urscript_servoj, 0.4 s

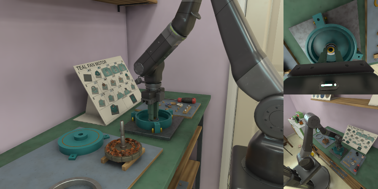R joints 13 39 94 0 47 2, 496 -173 48, 1 -1 -100, -26 -97 0, 24. Torso joints 454. Base. Camera 187 648 403, 39 -88 -28, -92 -40 -3
servoj([0.2353, 0.6745, 1.6388, -0.0061, 0.8176, 0.0320])
rq_move(200)
set_torso([0.454])
set_base([0.000, 0.000, 0.0000])

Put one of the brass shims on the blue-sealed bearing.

servoj([0.2370, 0.6774, 1.6357, -0.0039, 0.8227, 0.0285])
rq_move(165)
